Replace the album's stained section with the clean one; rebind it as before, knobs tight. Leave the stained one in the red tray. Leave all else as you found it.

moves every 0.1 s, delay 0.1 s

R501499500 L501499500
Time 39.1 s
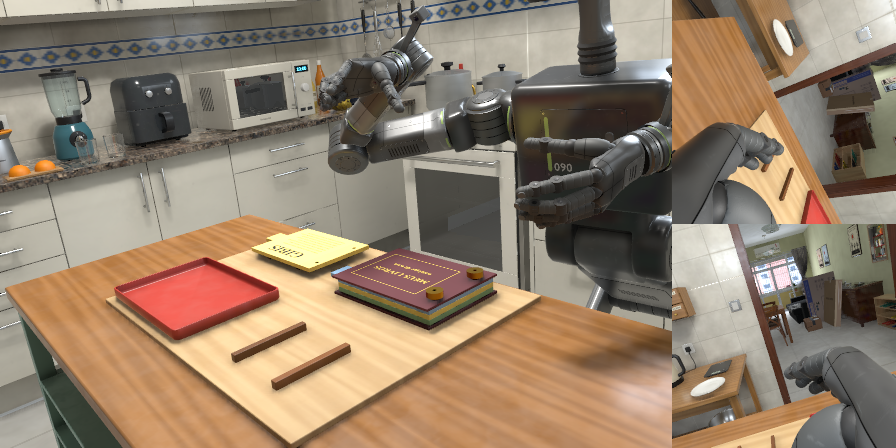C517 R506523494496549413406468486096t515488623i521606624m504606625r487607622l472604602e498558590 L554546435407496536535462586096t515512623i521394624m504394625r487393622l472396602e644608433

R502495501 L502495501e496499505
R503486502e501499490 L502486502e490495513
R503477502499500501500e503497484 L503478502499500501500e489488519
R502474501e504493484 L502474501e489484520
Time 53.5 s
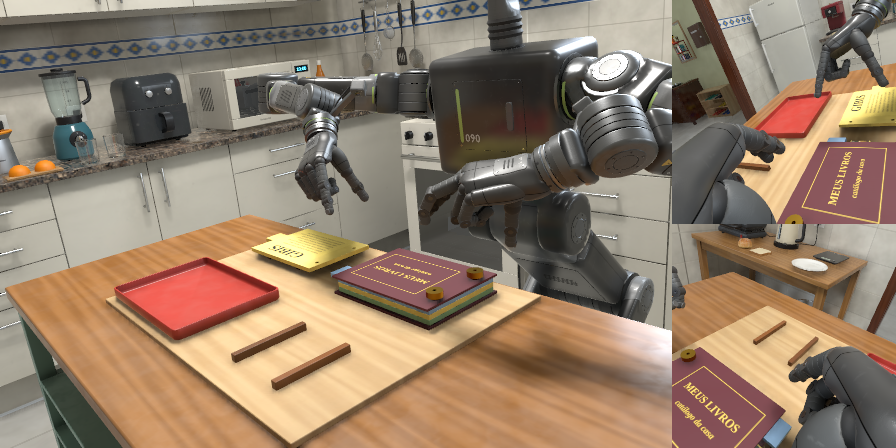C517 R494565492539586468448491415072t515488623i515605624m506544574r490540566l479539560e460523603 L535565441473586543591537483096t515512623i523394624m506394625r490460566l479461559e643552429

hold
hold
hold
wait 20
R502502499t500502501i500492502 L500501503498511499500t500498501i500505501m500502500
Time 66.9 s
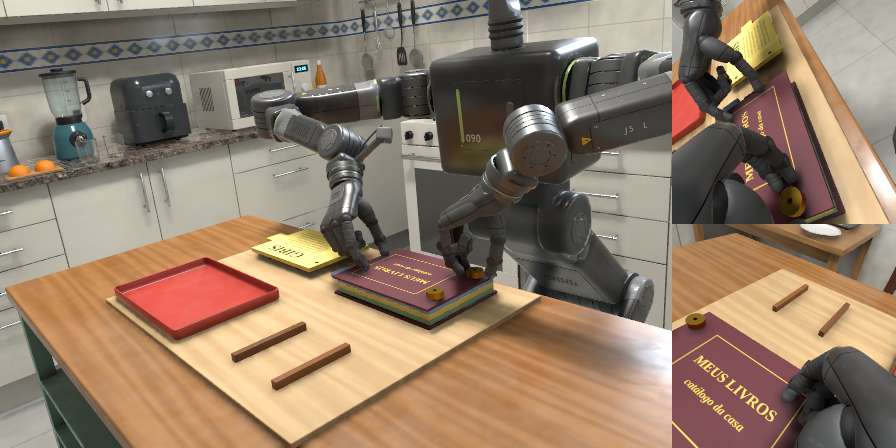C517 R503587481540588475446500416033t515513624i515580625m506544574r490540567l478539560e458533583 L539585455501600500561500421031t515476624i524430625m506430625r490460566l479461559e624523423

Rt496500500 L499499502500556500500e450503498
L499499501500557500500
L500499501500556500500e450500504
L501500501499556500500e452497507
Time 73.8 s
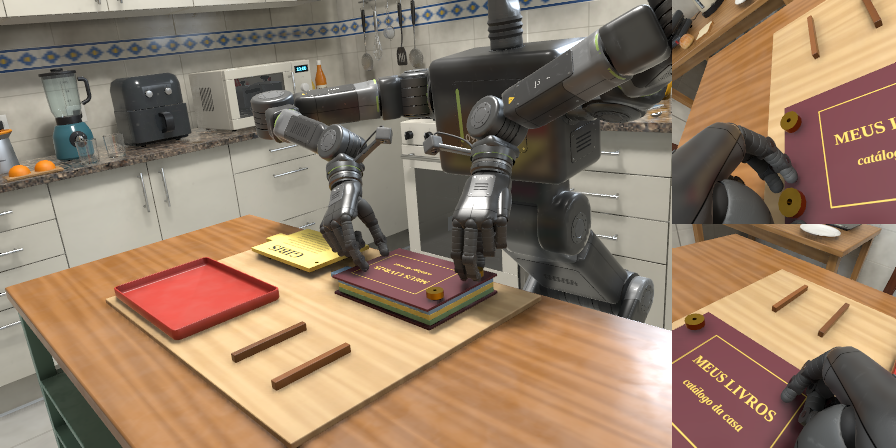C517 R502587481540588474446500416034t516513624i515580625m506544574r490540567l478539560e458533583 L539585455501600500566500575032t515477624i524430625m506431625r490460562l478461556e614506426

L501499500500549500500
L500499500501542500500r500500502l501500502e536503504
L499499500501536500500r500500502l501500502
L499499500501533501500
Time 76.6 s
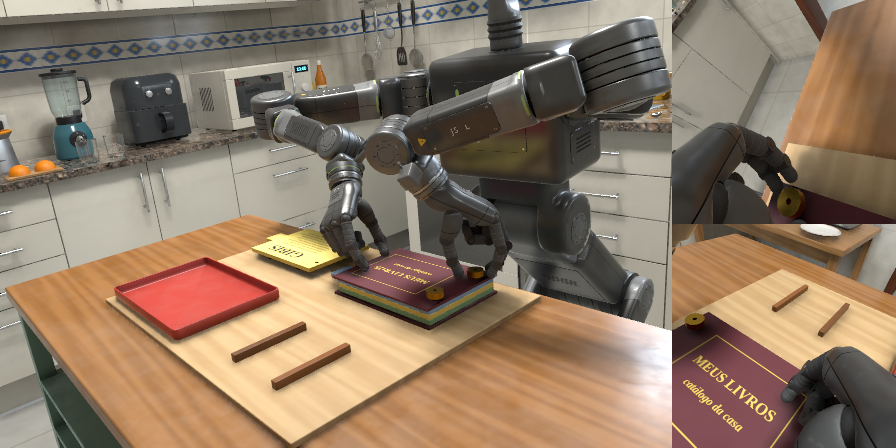C517 R502587481540588475446500416033t516513624i515580625m506544574r490540567l478539560e458533583 L539586455500600500400500509031t515477624i524430625m506431625r490460566l479461560e580517430

Ri499500500 L501499501499499500500t500491500i500505500m500508500
Lt500493500i500505500m500504500
L501499500500499500500i500505500m500504500
L501499500500498500500t501500500i499501500m501500500
L501499500500497500500t501494498i499502499m500502499r500500499l500500499
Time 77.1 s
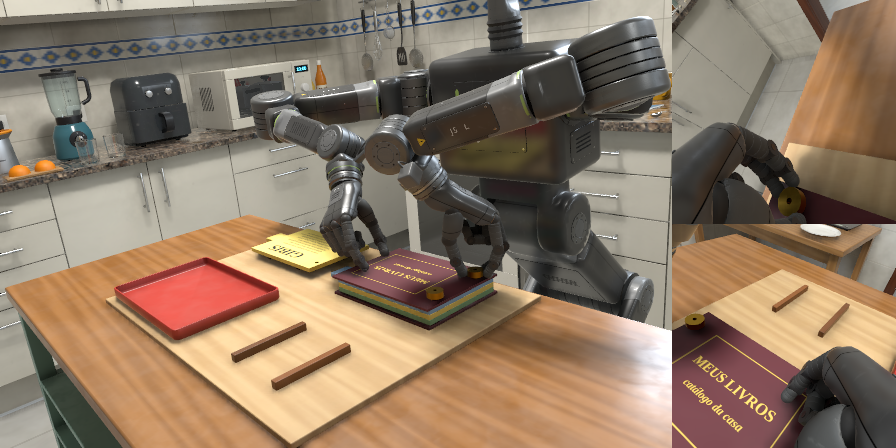C517 R502587481540588474446500416034t516513624i515580625m506544574r490540567l478539560e458533583 L539586455500600500400500508020t514471625i524436626m506436625r490460566l479461560e580517430

L501499500500493500500t502488496i499504498m500504498r500500497l501500497
Rt496500500 L501499500500483500500t502486496i499506498m500506498e504501498
L501499500500471500500r500500497l501499497
L501499500500458500500r500500497l501499497e516502493
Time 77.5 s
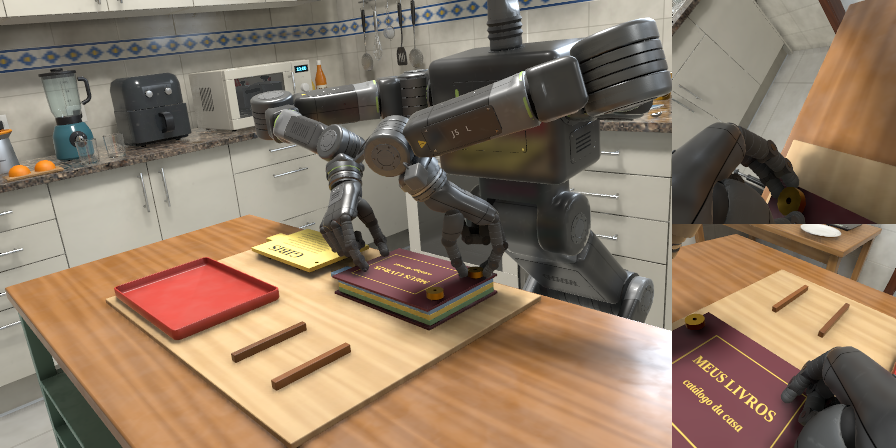C517 R502587481540588474446500416034t516513624i515580625m506544574r490540567l478539560e458533583 L539586455500600500401500490017t514469624i524437625m506438624r490460564l479461557e582518429

L502499500500449501500r500500497
L502499500500445501500r500500497l500500498e532504488
Ri501500500 L501499500500444500500m499505498r500500497l500500498
L501499500500445500500e540500490
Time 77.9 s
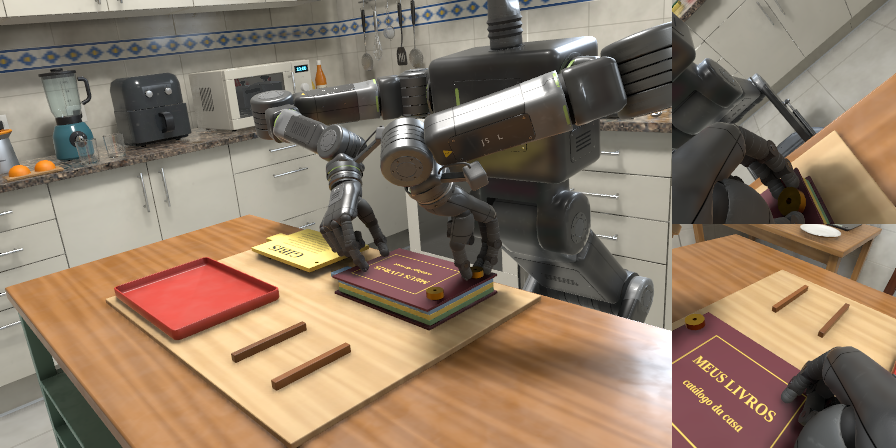C517 R502587481540588474446500416034t516513625i515580625m506544574r490540567l478539560e458533583 L539586455500600500434500425017t514469624i523437625m507438625r490460560l479460554e594519425

L501499501500444501500r500499497l500499498
L501499501500444501500e550498494
Rt495501500 L501499501501444501500
L501499501500444501500e550497500
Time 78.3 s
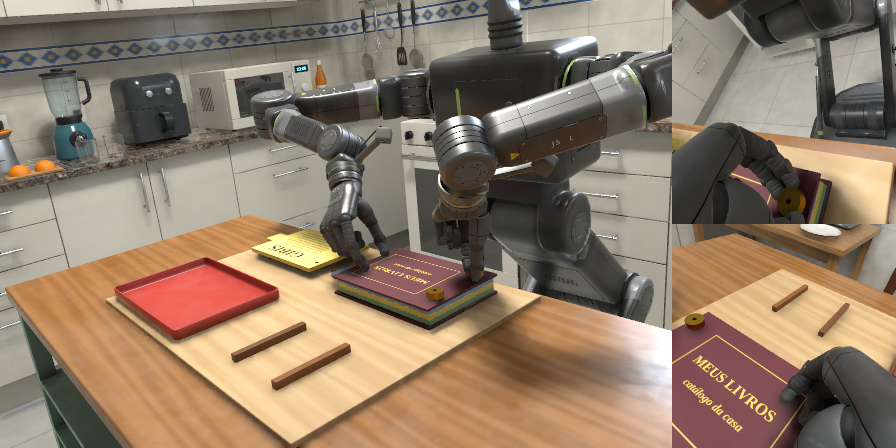C517 R502587481540588475446500416033t515513625i516580625m506544574r490540567l478539560e459532583 L539586455500600499508499400017t514469624i524437625m506438624r490459557l479459552e614518423

L501499501500446500500i499506498r500499499l500499499
L501499501500452500500e535490506
L501499501500458501500
Rt496500499 L500499501499462501500r499498499
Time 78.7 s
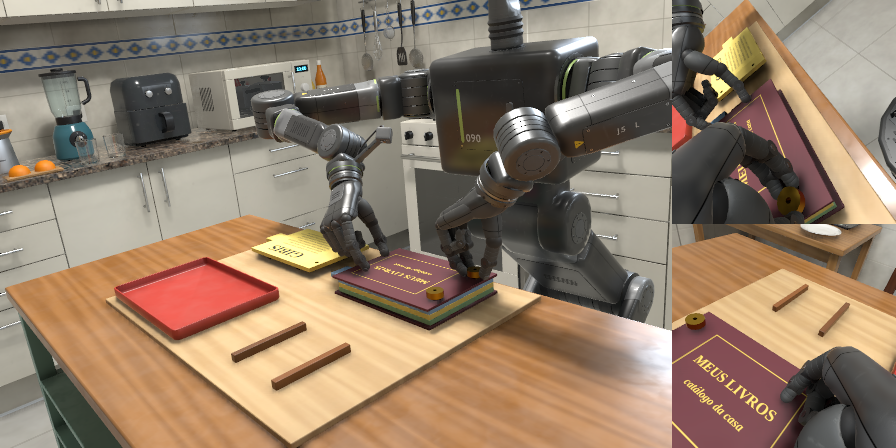C517 R503587481540588475446501416033t515514625i516580625m506544574r490540567l478539560e458533583 L539586455501600500574499433017t514469624i524437625m506438624r490458556l478458551e629515425

L500499501500466501500
L501499501500469500500t502489497e508490504
Rt496500500i499500500 L501499501500470500500t501493498i500504499m500503499e506503501
L500500501500469500500t501492498i499505499e505517497
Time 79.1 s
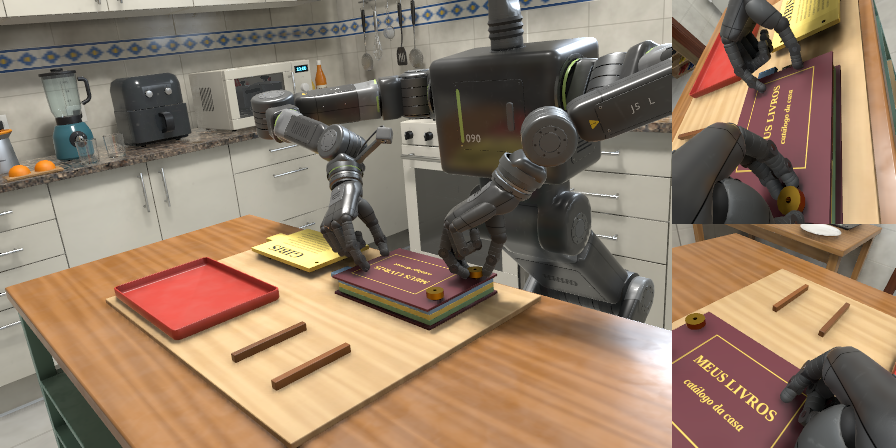C517 R503587481540588475446500416033t515514624i516580625m506544574r490540567l478539560e458533583 L540586455500600500595500470017t514469624i524436625m506438624r490457556l478458551e632511426

L500500501500464500500t502491498i499506499m500504499e498524495
L500499501500462500500t503489497m500505498e490523493
Ri500501500e500504500 L500499500500457500500t503488497i499507498m500506498e478523492
L500499500500450500500
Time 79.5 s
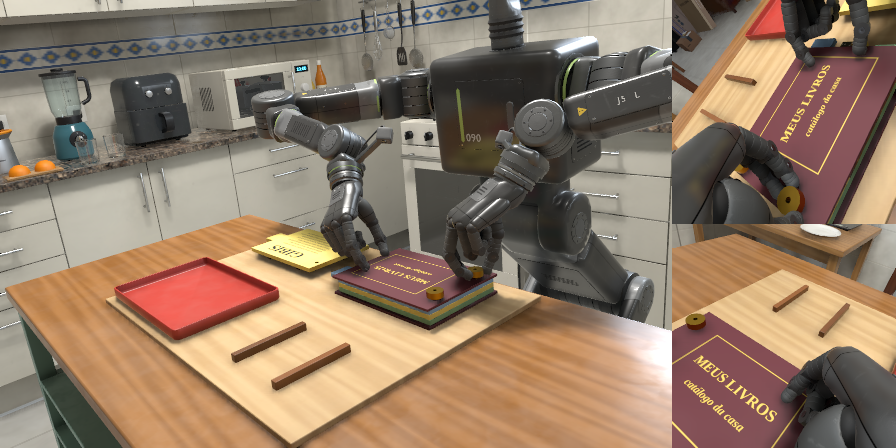C517 R503587481540588474446500416033t515513624i515580625m506544574r490540567l478539560e458533583 L540586455500600500596500527017t514469624i524436625m506437625r490457556l478458551e630522424

L499499500500445500500
Rt497501500 L499499501499444500500e430495499
L499499500499445499500e431493505
L499499500500445499500e434485513
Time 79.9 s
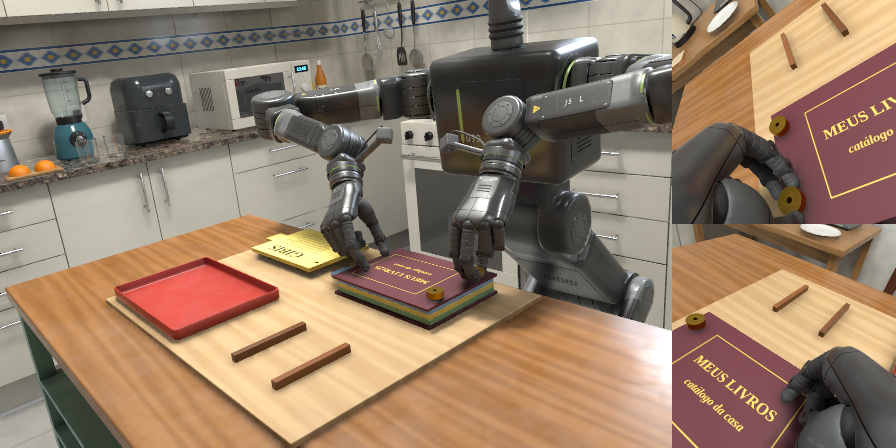C517 R503587481540588475446500416033t515514624i515580625m506544574r490540567l478539560e458533583 L540586455499600501557500582016t514469624i524437625m506438625r490457556l478458551e611522422

L500499500500444499500e441471519
Re500503500 L500499500499443499500e448459525
L500499500499448499500e461463524
L500499500500456499500e474478518
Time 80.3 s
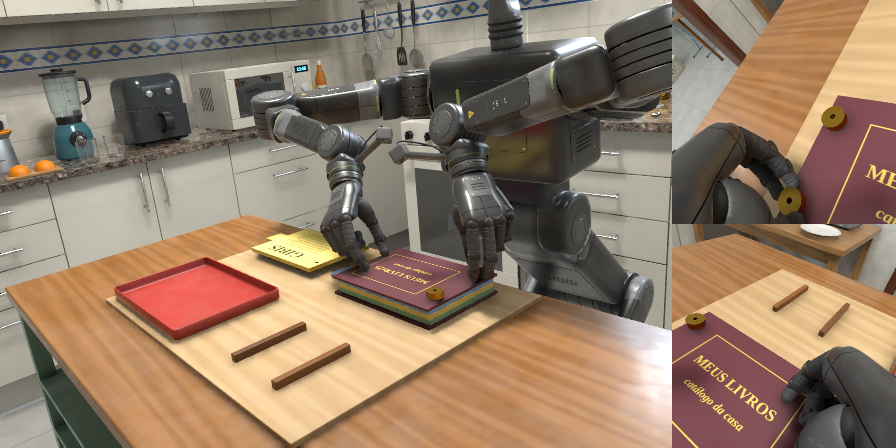C517 R503587481540588475446500416033t515514624i515581625m506544574r490540567l478539560e458533583 L539586455499600500471500596016t514469624i524437625m506439625r490457556l478458551e583508431

Ri500499500 L501499499501471499500e487489510
L501499499501486500500
hold
hold
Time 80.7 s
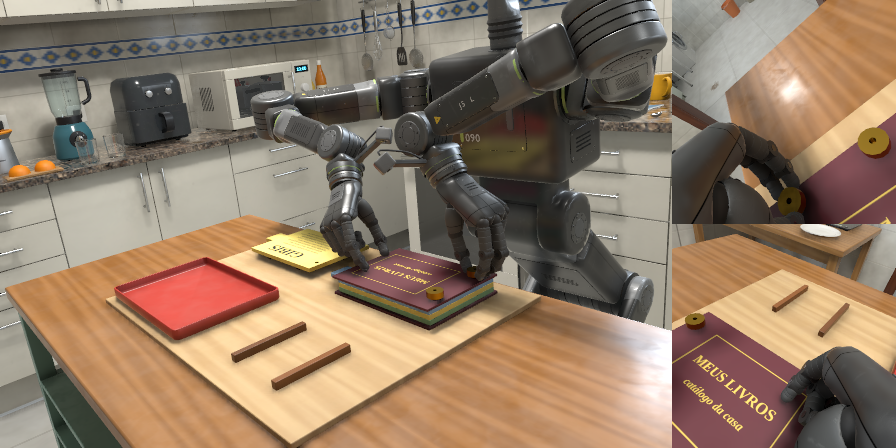C517 R502587481540588474446500416033t516514624i515580625m506544574r490540567l478539560e458533583 L539586455500600500440500580016t514469624i524437625m506439625r490457556l478458551e580505434

L501499500500501499500t502491498i499504499m500503499
Ri499499500 L501499500500504499500t501497500i500501500m500501500
Rt495501500 L501498500501515500500t500501500i500499500m500499500
L501498500501528500500t500501500i500499500m500499500
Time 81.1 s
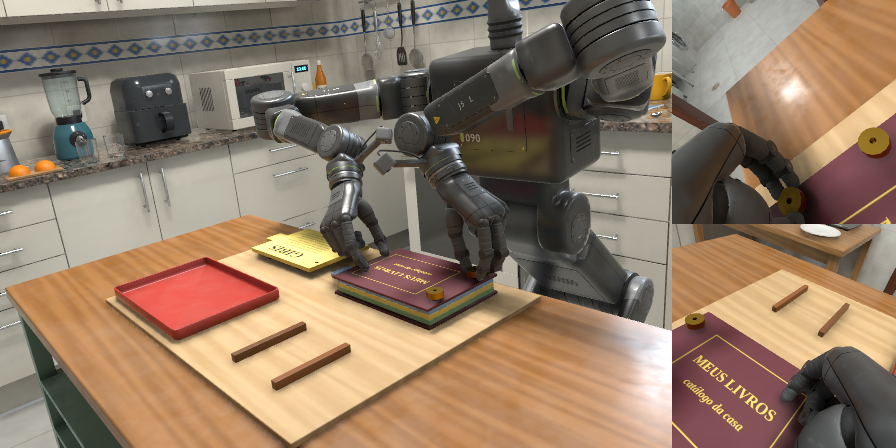C517 R502587481540588474446500416033t516514624i515580625m506544574r490540567l478539560e458533583 L539586455500600500445501583018t514470625i524436625m506438625r490457556l478458551e580505434

L501498500500541500500t499502500i500498500m500498500e519490495
L501498500500551500500t500502500i500497500m500497500
Rt496501500 L501498500500555500500t500505500i500495500m500494500r500501502l500501501e541494488
L501499500500556500500t501504499r500502504l500502504
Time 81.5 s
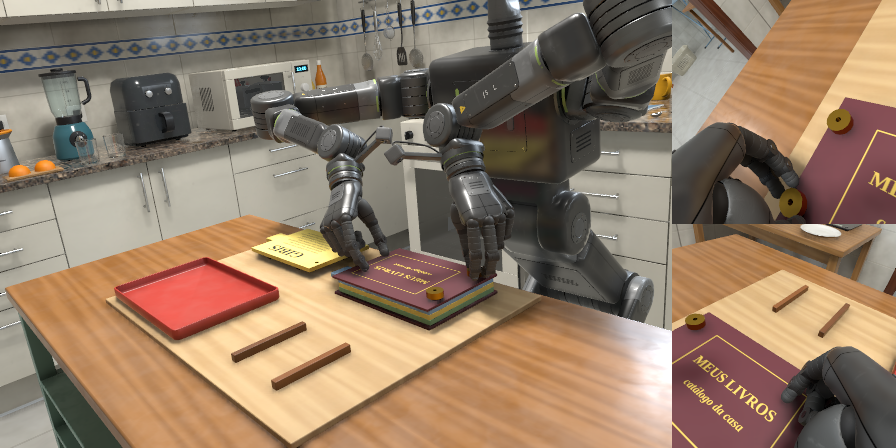C517 R502587481540588474446500416033t516514624i515580625m506544574r490540567l478539560e458533583 L539585455500600500505500600024t514473625i524434625m506435625r490457556l478458551e592502430

L500500501501556500500r501503505l501502506
L500499501501555500500t501501500r500501506l500500504e568520486
L501499500500552501500l500500502
Ri501500500 L501499499500549501500r500499503l500500502e558514499
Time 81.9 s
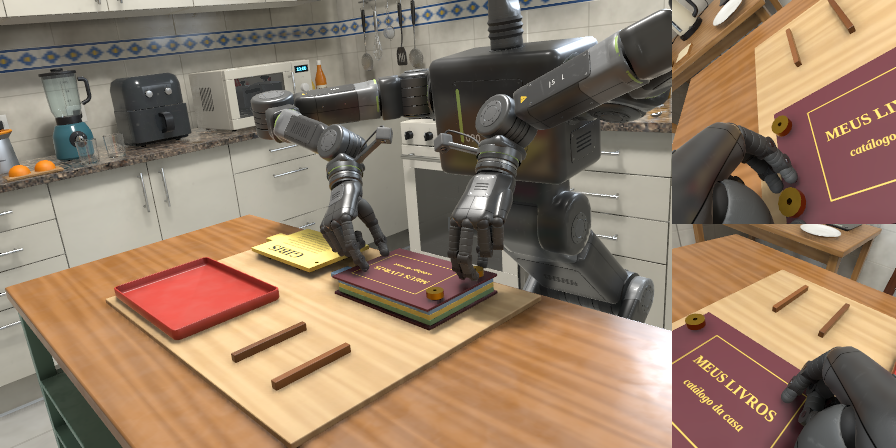C517 R503587481540588474446500416033t515514624i514580625m506544574r490540567l478539560e458533583 L539585455501600500576499565031t515477624i524431625m506431625r490459562l478460556e619508425

Rt496501501 L500499499501544501500r500500502
L499499500501538500500r500500502
L499499500501533500500l501500501e514494504
L500500499500532500500r500501501l501500501
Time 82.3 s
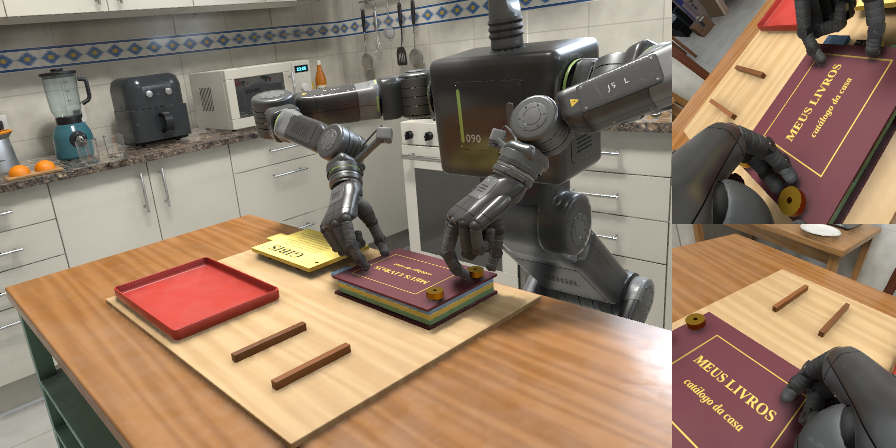C517 R503586481540588475446500416033t515514625i515580625m506544574r490540567l478539560e458533583 L540585455501600500600499509031t515477625i524430625m506431625r490459565l478460558e631508427

Rt496500499 L499499499500531501500e504504500
L499499500500530501500l500501501e503519496
L500499500500529500500e502525494
L501500500500532500500e497529493
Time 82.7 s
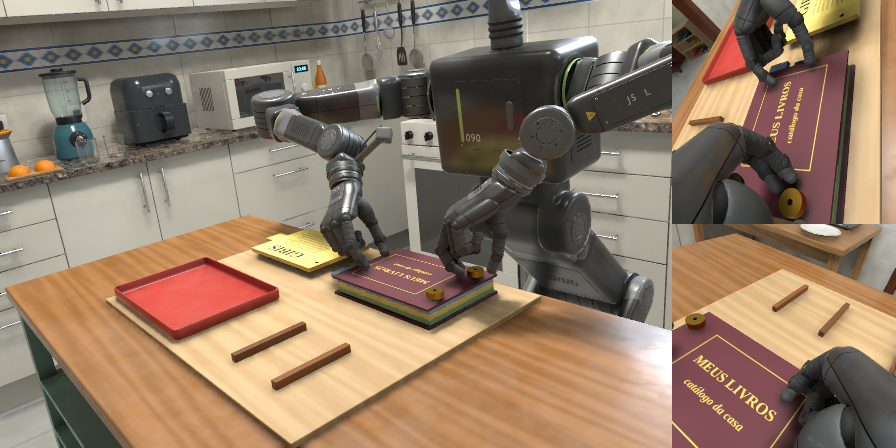C517 R503587481540588475446500416033t515514625i515580625m506544574r490540567l478539560e458533583 L539585455500600500594500465031t515477625i524430625m506431625r490460566l479461559e632514426

Re500502500 L500500501500538500500e489531492
Rt497500500 L500499501500543500500
L500499501500548500500
L499499501501553500500
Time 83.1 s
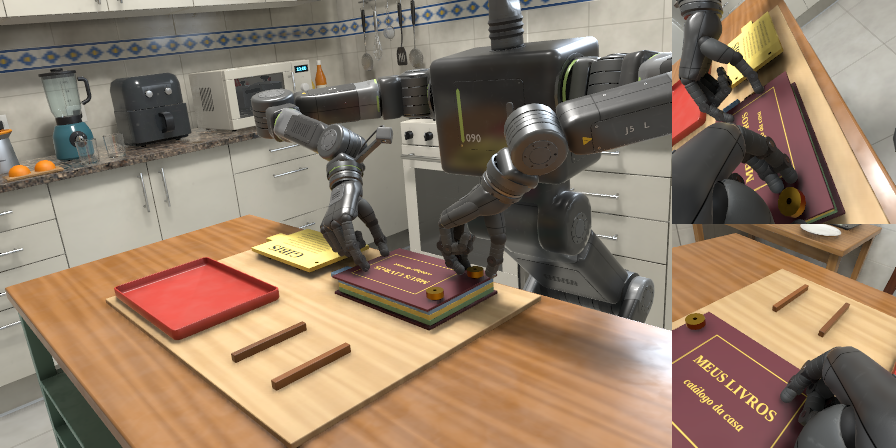C517 R503587481540588475446500416033t515514624i515580625m506544574r490540567l478539560e458532583 L540585455500600499560499420031t515477625i524430625m506431625r490460566l478461559e624523423

L499499501501555500500e453505497
L500499501500556500500
L500499501499556500500e450500504
Ri499500500 L500499501499556500500e451495508
